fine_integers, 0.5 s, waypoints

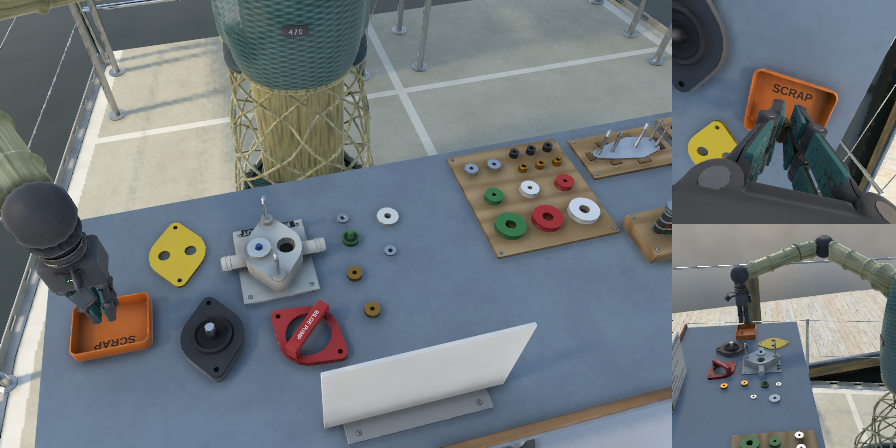R 814 -352 96, -1 1 -100, 12 -99 -1, 11. Base. Camera 1305 -17 879, -62 6 -78, 10 100 0
81423,-35204,9571,-31270,-1850,102,1055,0,0,0

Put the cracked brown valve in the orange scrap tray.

81791,-36024,8059,-31329,-1870,38,25,1,0,2
